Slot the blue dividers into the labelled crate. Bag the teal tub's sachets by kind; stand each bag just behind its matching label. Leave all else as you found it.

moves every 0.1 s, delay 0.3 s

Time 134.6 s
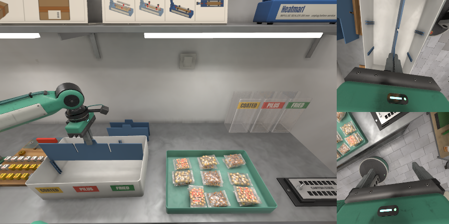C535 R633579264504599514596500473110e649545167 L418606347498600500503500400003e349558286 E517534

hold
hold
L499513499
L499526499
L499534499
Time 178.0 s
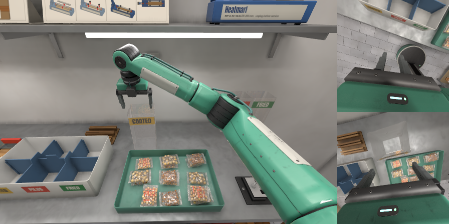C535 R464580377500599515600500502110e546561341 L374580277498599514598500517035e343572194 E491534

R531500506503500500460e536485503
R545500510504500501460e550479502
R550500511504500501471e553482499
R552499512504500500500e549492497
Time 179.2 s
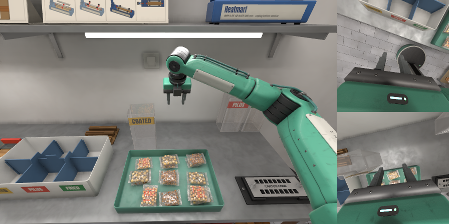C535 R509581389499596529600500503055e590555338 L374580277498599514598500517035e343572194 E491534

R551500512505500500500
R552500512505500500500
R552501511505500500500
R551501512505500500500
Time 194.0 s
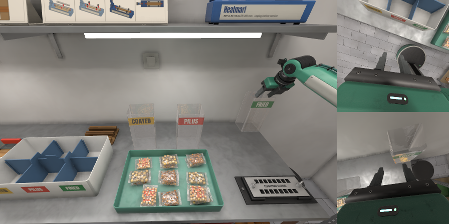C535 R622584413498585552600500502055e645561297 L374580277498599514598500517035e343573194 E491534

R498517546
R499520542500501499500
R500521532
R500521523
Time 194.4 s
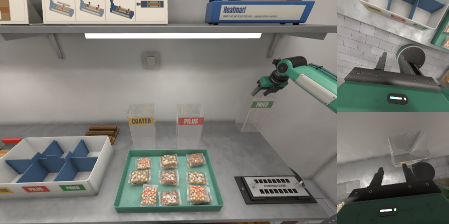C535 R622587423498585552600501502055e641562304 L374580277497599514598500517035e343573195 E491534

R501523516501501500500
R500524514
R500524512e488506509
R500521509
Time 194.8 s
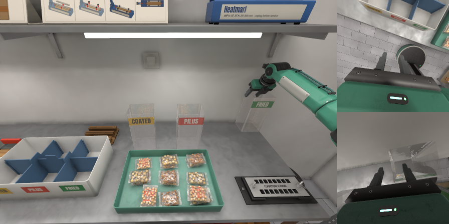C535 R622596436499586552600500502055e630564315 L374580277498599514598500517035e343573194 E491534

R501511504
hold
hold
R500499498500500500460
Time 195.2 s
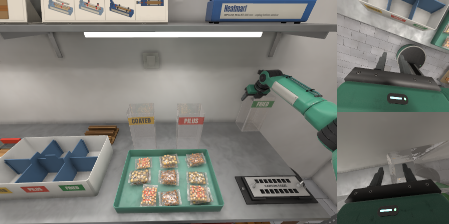C535 R622606441499585552600500501055e625566319 L374580277498599514598500517035e343573194 E491534

R500499499500500500460
R500499499500500500460
R500498499500500500470
hold
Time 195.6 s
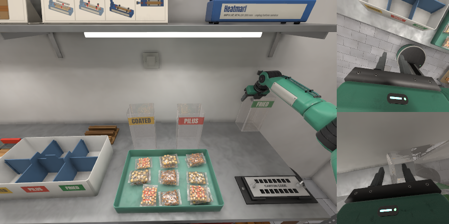C535 R622606441499585552600500501041e625567320 L374580277498599514598500517035e343573194 E491534

hold
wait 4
R498492498501500508500
R495484497501500516500
R494480496500500519500
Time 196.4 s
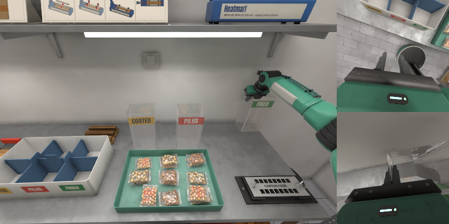C535 R622606441499585552600500501001e625567320 L374580277498599514598500517035e343573194 E491534

R493480497500500519500
R493480497500500519500
R492480495500500518500
R490477489500500513500
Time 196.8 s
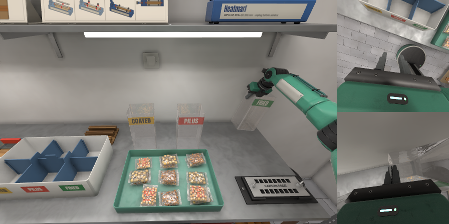C535 R620601441484584552598518501001e625567319 L374580277498599514598500517035e343573194 E491534

R488474483500500507500
R485471478501499503500
R483471476e518494484
R484473477e515493485
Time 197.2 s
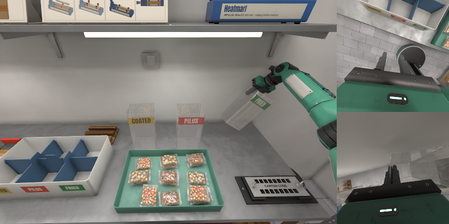C535 R617592438464578552591542501001e626566318 L374580277498599514598500517035e343573194 E491534

R486477480e511493489
R491486488
hold
hold
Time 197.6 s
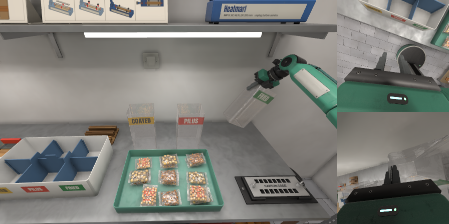C535 R610581429462576552590544502001e634565311 L374580277498599514598500517035e343573194 E491534

hold
hold
hold
R502500483
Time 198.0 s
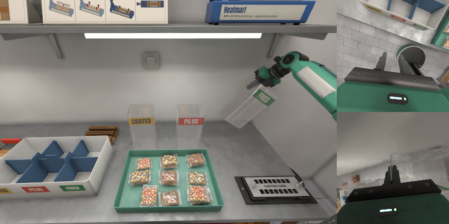C535 R608578427462576552590544502001e636564309 L374581277498599514598500517035e343573194 E491534

R504501467
R507502454
R506505450
R500514455
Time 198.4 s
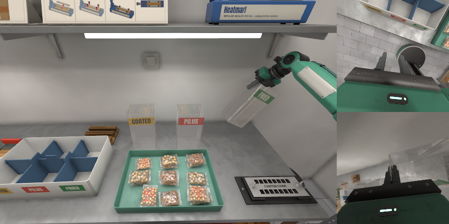C535 R608578424462577552590544502001e638564307 L374581277498599514598500517035e343573194 E491534

R493523466
R488530480499499501500
R486531491
R486529496
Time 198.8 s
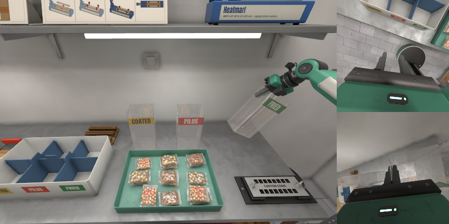C535 R610582406462576552590544502001e650566290 L374580277498599514598500517035e342573195 E491534

R486524497500499499500
R483516498500499494500
R478508499500500489500e494499514
R472504499500500486500
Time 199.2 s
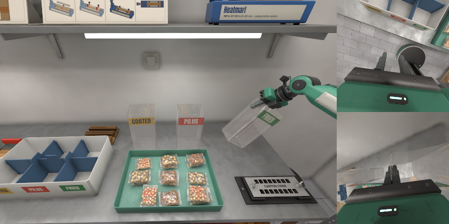C535 R605595400461576551590544502001e652568284 L374580277498599514598500517035e343573194 E491534

R468504499501500485500
R466507499501500485500
R466510499500500484500
R470511499500500485500
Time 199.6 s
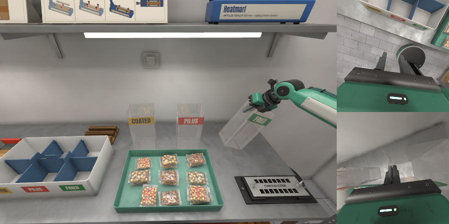C535 R596599400472581551595531502001e650568288 L374580277497599514598500517035e342573195 E491534

R476509499500500488500
R484507498500500492500
R490504498500500495500
R496501499500500497500
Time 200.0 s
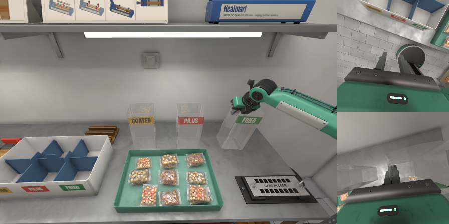C535 R582604400491585552600509503001e644569299 L374580277497599514598500517035e343572195 E491534

R499500499500500499525
hold
hold
hold
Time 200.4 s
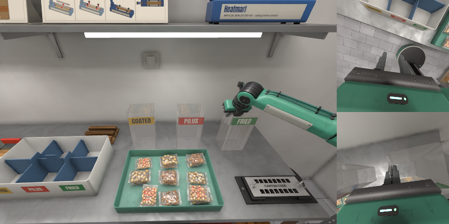C535 R577606400498585552600500503001e641570303 L374580277498599514598500517035e343573194 E491534

hold
hold
hold
hold
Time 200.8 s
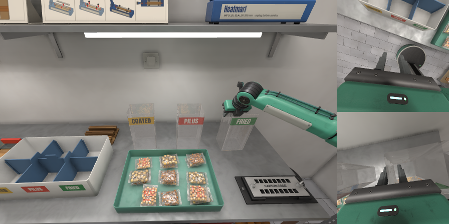C535 R577606400499585552600500503026e641570303 L374580277498599514598500517035e343573195 E491534

hold
hold
R501499499
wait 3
R501487494497500500500
R501475488493500500500
R502468485490500500500
R505469484489500500500e498485504
R510471482489500500500
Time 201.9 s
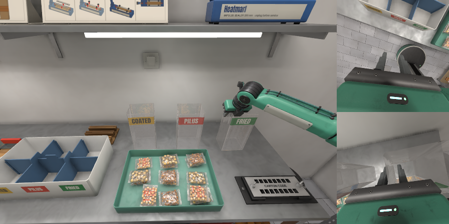C535 R577604399499586550600500503026e641570303 L374580277498599514598500517035e343573194 E491534

R516471479488501500540
R523473475487501499540
R527474473486500499540
R526480475488500500540
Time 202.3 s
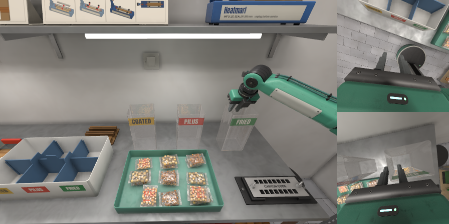C535 R579593392498593537600501503026e640565304 L374581277498599514598500517035e343573194 E491534

R522486481491500500538
R513493489495500500500
hold
hold
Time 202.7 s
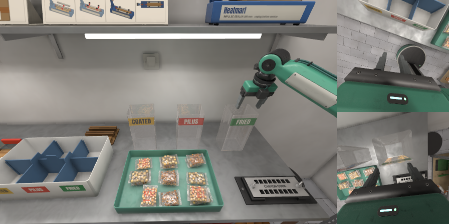C535 R590582382499598519600500502093e642561302 L374581277498599514598500517035e343573194 E491534

hold
R490502493500494499500
R479504486499487499500
R473505483499483499500
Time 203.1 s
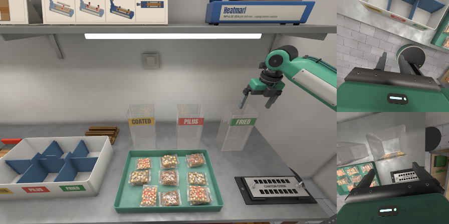C535 R593581380499599515600500503110e643560301 L374581277498599514598500517035e343573194 E491534

R472505483498482499500
R472505483498482499500
R472504482499482499500e496499506 Le499499501
R473505482499483499500
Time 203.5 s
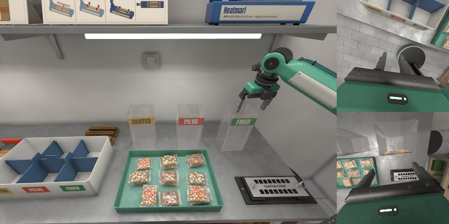C535 R586582375498599514598499518110e643561301 L374581277498599514598500517035e343573194 E491534

R473504482498483499500
R472505482498482499500
R473506483499482499500
R473506482499482499500
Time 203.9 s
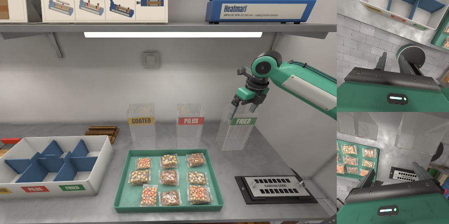C535 R574584368497599511590498543110e641560303 L374580277498599514598500517035e343572194 E491534

R473505482498482499500
R473506482498482499500
R472506483498483499500
R473506483499483499500e487498514
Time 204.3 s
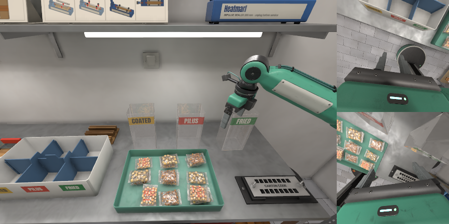C535 R562586360497600509575497566110e638561308 L374580277498599514598500517035e343572194 E491534

R473506483499482499500e486499514
R473506482499482499500
R473506482498483499500
R474506483498483499500
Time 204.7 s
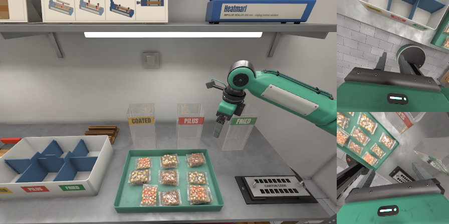C535 R550589353497600505556497583110e633562313 L374580277498599514598500517035e343572194 E491534

R473506483499482499500e482494516
R473506482499482499500e481490514
R474505482499483499500e480494515
R475506483498483499500e480500515
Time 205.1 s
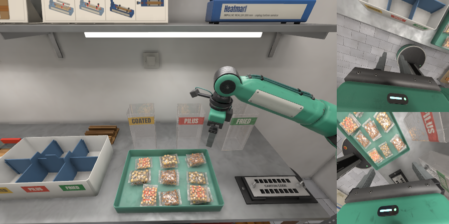C535 R538592346498600503532498595110e625563320 L374580277498599514598500517035e343572194 E491534

R478505485499485499500
R485503490499491499500
R493501495
R499500498
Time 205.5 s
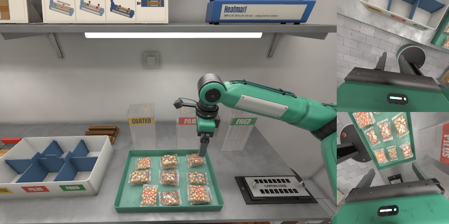C535 R527595339499600500507500600110e617561326 L374580277498599514598500517035e343572194 E491534

R501500498500500501500
hold
hold
R504512500500500500460
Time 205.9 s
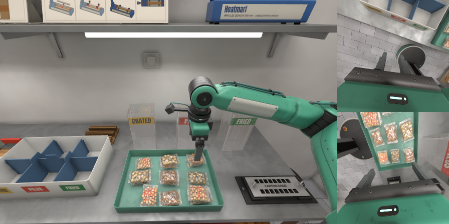C535 R523596336501600500498500600110e613561329 L374580277498599514598500517035e343572194 E491534

R508526501500501500460
R512537501500502500460
R514542502501502500468
R514546501
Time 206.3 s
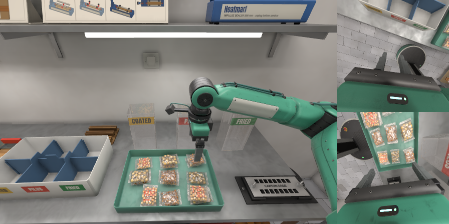C535 R523598336500600500498500600102e614562328 L374580277498599514598500517035e343572194 E491534

R513545501500502500500e512518489
R512540501
R510532502
R507520500
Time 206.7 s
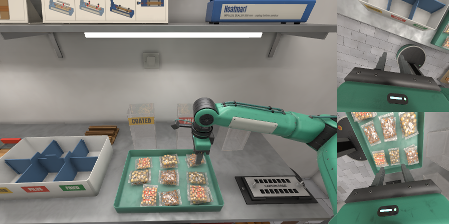C535 R528616337500600500501500600048e619571324 L374580277498599514598500517035e343572194 E491534

R504510500501501501500
hold
R501500499500500500500
hold
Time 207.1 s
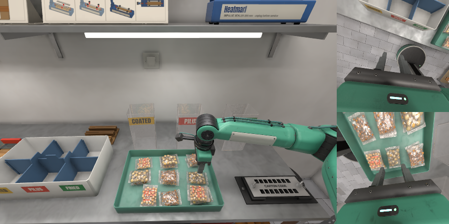C535 R532630338501600499502501600048e623576320 L374580277498599514598500517035e343572194 E491534

hold
R503516500500502500500
R505534501500503500500
R505540500
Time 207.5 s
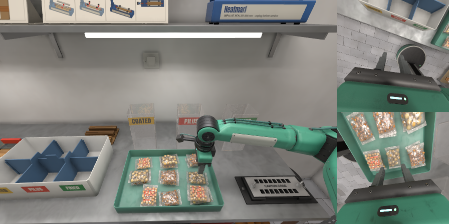C535 R532631338500600500503500600048e623577320 L374580277498599514598500517035e343572194 E491534

R503536499
R501532499
R500528499
R500516499e497504501
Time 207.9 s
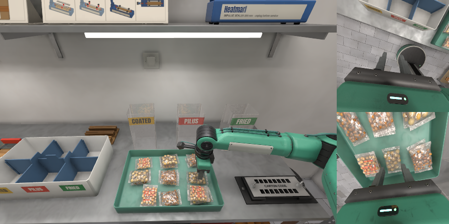C535 R533644339500600499505501600048e624582318 L374580277498599514598500517035e343572194 E491534

hold
hold
hold
R501500499500501500490
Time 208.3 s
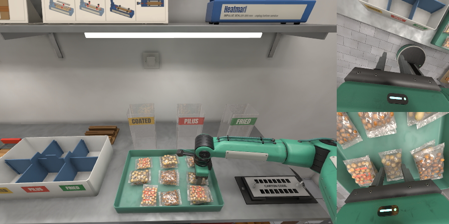C535 R533654339500600500505500600048e623587318 L374580277498599514598500517035e343572194 E491534

R501500499500501500490
R501499500501500500490
R501499500501500501490
R501500499500500501490
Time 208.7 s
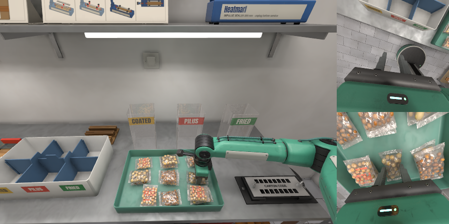C535 R533654338500600500506500600038e623586318 L374580277498599514598500517035e343572194 E491534

hold
R500500499500500500497
hold
hold
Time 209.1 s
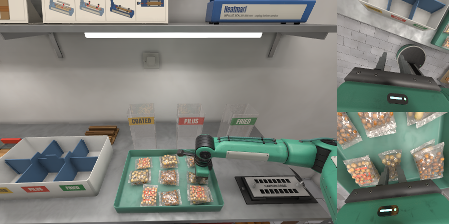C535 R533654339500600500506500600023e623586318 L374580277498599514598500517035e343572194 E491534

R501499499
hold
hold
R501493500
